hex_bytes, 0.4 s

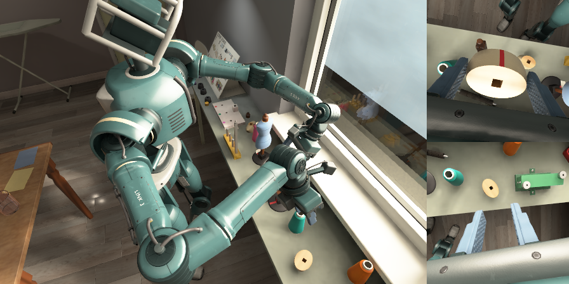R 195 606 324, 33 94 -9, 41 -23 -88, 36. L 204 667 558, -45 89 -10, -22 -1 97, 80. Base. Camera 941, -5 71 71, 100 8 0

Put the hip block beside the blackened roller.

800800800800800800AB97657FD8FD800800800499800800800
